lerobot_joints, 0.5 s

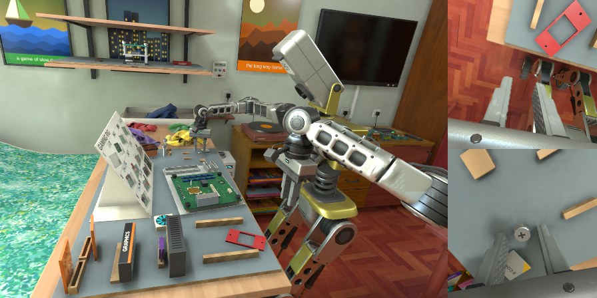R joints 65 79 -69 93 -95 86 119, 406 -459 41, 0 0 -100, 97 -25 0, 35. L joints 112 80 -85 132 -69 107 -122, 288 299 207, 0 0 -100, 6 -100 0, 26. Torso joints 404. Base. Camera 614 822 558, -24 -90 -36, -97 23 8
{"right_j1.pos": 64.9, "right_j2.pos": 78.6, "right_j3.pos": -69.4, "right_j4.pos": 93.5, "right_j5.pos": -94.8, "right_j6.pos": 86.3, "right_j7.pos": 118.9, "right_grip.pos": 32, "left_j1.pos": 111.6, "left_j2.pos": 80.0, "left_j3.pos": -84.8, "left_j4.pos": 131.8, "left_j5.pos": -69.2, "left_j6.pos": 106.9, "left_j7.pos": -121.6, "left_grip.pos": 23, "t1.pos": 403.5, "forward.pos": 0.0, "left.pos": 0.0, "turn_left.pos": 0.0}

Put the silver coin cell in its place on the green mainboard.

{"right_j1.pos": 63.9, "right_j2.pos": 78.7, "right_j3.pos": -69.8, "right_j4.pos": 93.7, "right_j5.pos": -95.5, "right_j6.pos": 84.6, "right_j7.pos": 119.2, "right_grip.pos": 0, "left_j1.pos": 111.6, "left_j2.pos": 80.0, "left_j3.pos": -84.8, "left_j4.pos": 131.8, "left_j5.pos": -69.2, "left_j6.pos": 106.9, "left_j7.pos": -121.6, "left_grip.pos": 23, "t1.pos": 403.5, "forward.pos": -0.1, "left.pos": 0.0, "turn_left.pos": 0.0}
